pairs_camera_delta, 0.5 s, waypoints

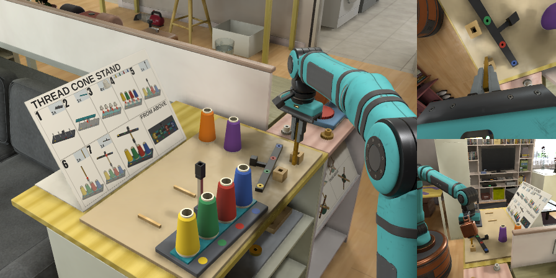R 255 -8 1344, -1 85 53, -70 -38 60, 9. Camera 820, 0 -85 -53

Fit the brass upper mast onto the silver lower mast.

position x=-4 y=-37 z=-28 rotation rx=+0.1 ry=+0.0 rz=+0.0 grip=-9
